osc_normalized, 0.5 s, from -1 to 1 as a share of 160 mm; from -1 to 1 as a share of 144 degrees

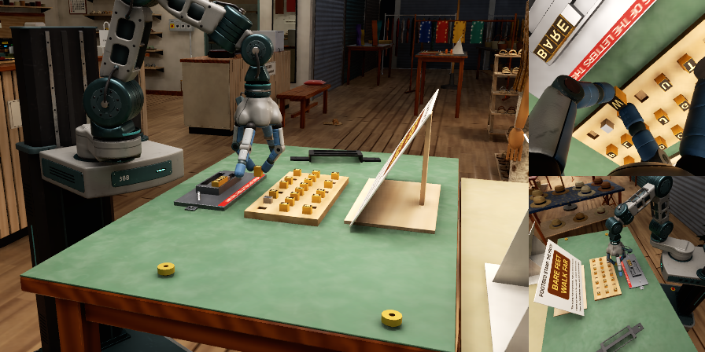R 471 162 81, 1 0 -100, 90 43 1, 15, tips 0 -17 158, 119 0 143, 0 17 158, -119 0 143. Base. Camera 1358 -717 400, -68 69 -27, 71 70 0

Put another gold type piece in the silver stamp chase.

[-0.508, -0.345, 0.018, 0.001, 0.001, 0.000, 1.00, 0.000, 0.000, 0.000, 0.000, 0.000, 0.000, 0.000, 0.000, 0.000, 0.000, 0.000, 0.000, 0.000, 0.000, 0.000]
